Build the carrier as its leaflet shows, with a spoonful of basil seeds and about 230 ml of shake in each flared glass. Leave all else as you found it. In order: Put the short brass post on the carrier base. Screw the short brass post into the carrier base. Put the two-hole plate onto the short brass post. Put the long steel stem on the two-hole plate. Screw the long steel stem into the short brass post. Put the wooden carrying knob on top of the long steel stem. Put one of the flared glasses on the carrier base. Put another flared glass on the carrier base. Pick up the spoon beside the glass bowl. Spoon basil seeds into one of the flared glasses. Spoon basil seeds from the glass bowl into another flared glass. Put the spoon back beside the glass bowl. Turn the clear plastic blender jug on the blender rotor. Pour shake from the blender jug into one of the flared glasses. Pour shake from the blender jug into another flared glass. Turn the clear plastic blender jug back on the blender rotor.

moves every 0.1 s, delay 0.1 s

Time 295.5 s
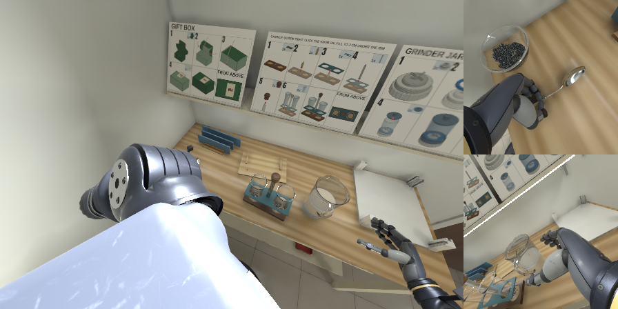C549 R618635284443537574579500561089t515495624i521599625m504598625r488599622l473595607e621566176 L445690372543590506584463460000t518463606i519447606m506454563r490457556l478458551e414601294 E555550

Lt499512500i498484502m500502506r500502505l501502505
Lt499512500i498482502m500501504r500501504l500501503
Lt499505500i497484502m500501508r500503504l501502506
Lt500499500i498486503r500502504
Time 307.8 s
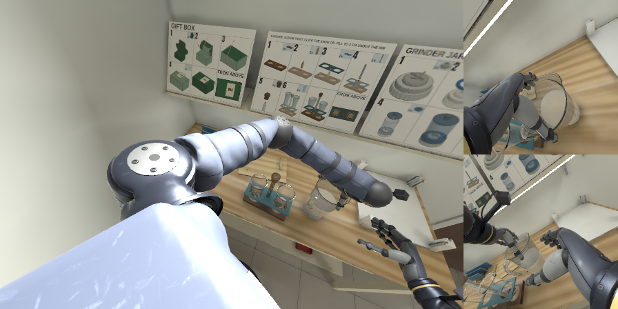C549 R618635284443537574579500561089t515495624i521599625m504598625r488599622l473595607e621565176 L606642323500600501484501401096t516522618i522385618m504388623r488392620l472395602e534571334 E555550

L499500499499518500500t494473506m501520502r501511503
L499500499499518500500
L499500499499518500500
L500500499499518500500e490493511
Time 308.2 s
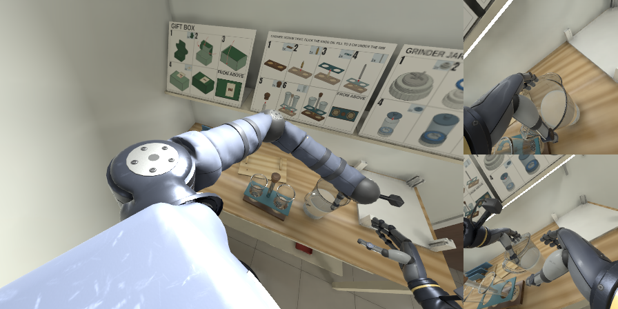C549 R618635284443537574579500561089t515495624i521599625m504598625r488599622l473595607e621565176 L606642323500600500458500409096t516522618i522386618m504388623r488392621l472395602e529569340 E555550

L500500500500517501500
L499500499500517501500
L499500499499518500500m502520502r502512503
L499500500499518500500
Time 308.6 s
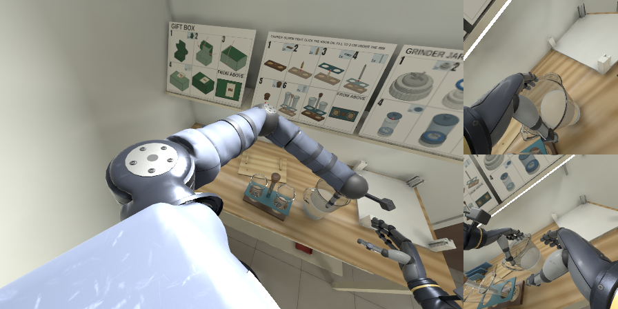C549 R618635284443537574579500561089t515495624i521599625m504598625r488599622l473595607e621565176 L606642323500600500436501423096t516522618i521386618m504388623r488392621l472395602e525567344 E555550

L499500500500518500500
L499500499500515501500e493493507
L500500500499511501500
L500500500499507500500
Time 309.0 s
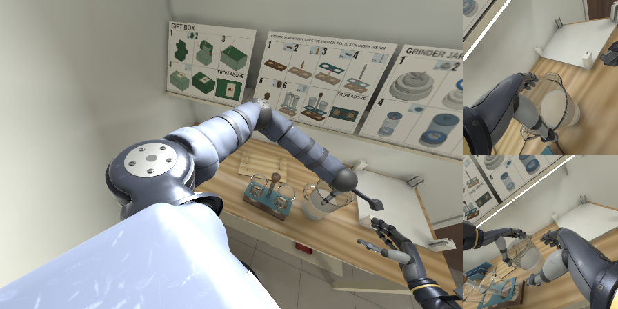C549 R618634284443537574579500561089t515495624i521599625m504598625r488599622l473595607e621565176 L606642323500600500421501439096t516522618i522386618m504388623r488392621l472395602e521565347 E555550

L500500499500505500500
L500501499
L499502499t500477507i498519506m502515502r501509502
Lt498493503i499506503m501505501r501503501
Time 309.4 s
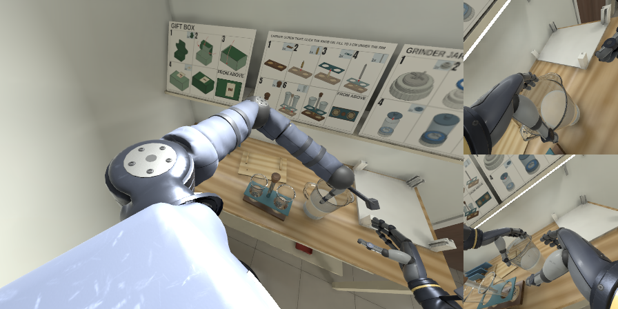C549 R618634284443537574579500561089t515495624i521599625m504598625r488599622l473595607e621565176 L606642323501600500418501442096t517523618i522385618m504388623r488392621l472395602e521565347 E555550

Lt500501500i500499500m500499500r500499500l500499499
Lt499501499i500499499m500498499r500498499l500498498
L500502500500500501500t499502498i500499498m500497498r500497498l500496497
Lt501503497i500498498m500497497r500497498l500495497
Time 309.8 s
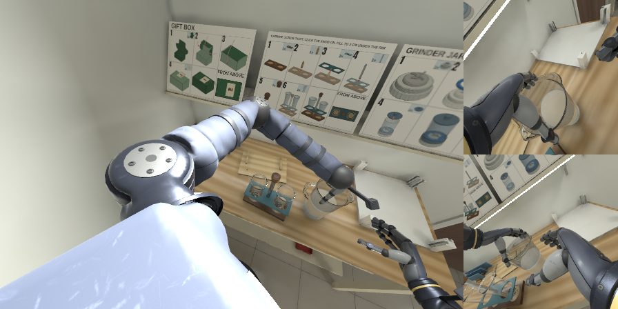C549 R618634284443537574579500561089t515495624i521599625m504598625r488599622l473595607e621565176 L606642323500600500418500442096t517525617i522382616m504385622r488389619l472394600e521565347 E555550

Lt501509493i500489491m500486488r500483487l499487490
Lt498512487i500487489m500489489l498485486
Lt495509487i499490492m500490491r500489491
Lt496504491i499497498m500494495r500493494
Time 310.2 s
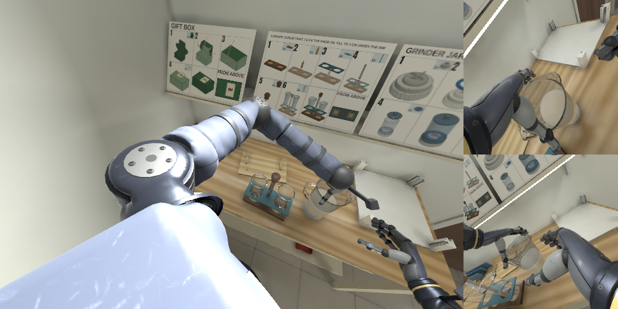C549 R618634284443537574579500561089t515495624i521599625m504598625r488599622l473595607e621565176 L606643323500600500418500442096t515537606i522370606m504373611r488373607l470379588e521565347 E555550

Lt498502495m500496497r500496497l499496495
L500500500
Lt503503496
Lt504503496
hold
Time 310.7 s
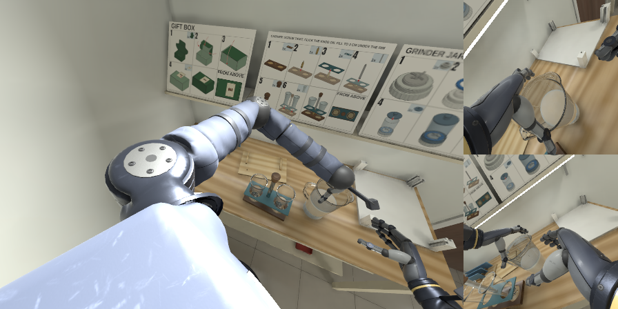C549 R618634284443537574579500561089t515495624i521599625m504598625r488599622l473595607e621565176 L606642323500600500418500442096t512536605i521370607m504369608r487369605l469376585e521565347 E555550

Lt504503496
Lt504503497
L500498500t505503497
L500494500
L500487500t502501499
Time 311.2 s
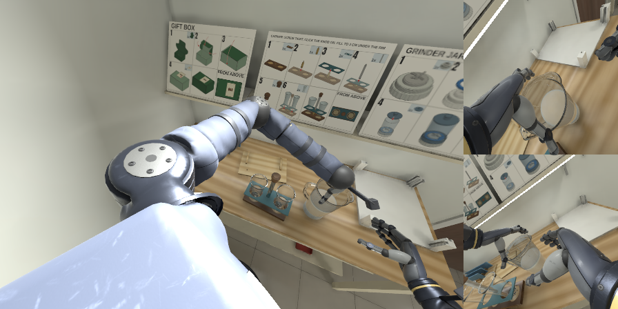C549 R618634284443537574579500561089t515495624i521599625m504598625r488599622l473595607e621565176 L606641323500600500418500442096t516537605i521370607m504369608r487369605l469376585e520564348 E555550

L500479499499500500500t499500500
L499474497498501501500t499499501e497483505
L498472495496502501500e497481505
L496474494492504502500
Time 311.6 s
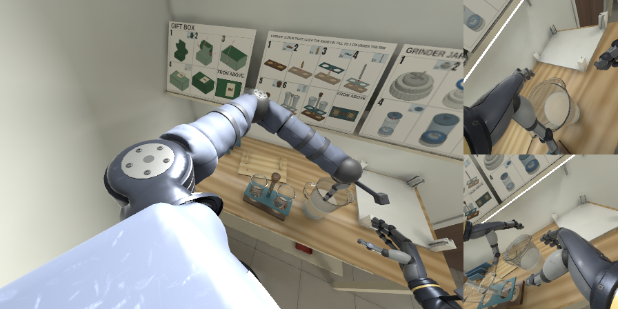C549 R618634284443537574579500561089t515495624i521599625m504598625r488599622l473595607e621565176 L606631321499600497418498443096t516536606i521370607m504369608r487369605l469376585e519558349 E555550

L493479494489505502500
L488484500487507501500t499500500
L483489509486508500500
L478494521488508499500
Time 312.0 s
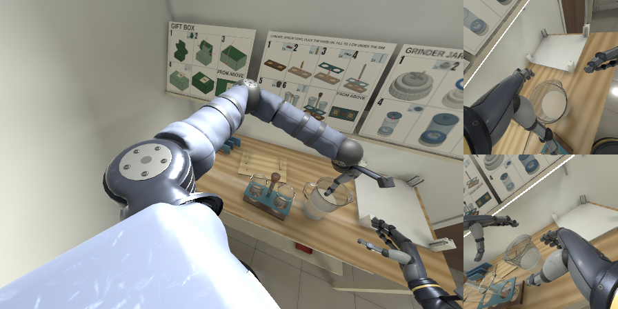C549 R618634284443536574579500561089t515495624i521599625m504598625r488599622l473595607e621565176 L601624321496598479413487453096t515536606i521370607m504369608r487369605l469376585e510555355 E555550

L474499530491507497500
L470505537493507496500
L468508540496507496500e453501511
L467510540498506496500e457501507
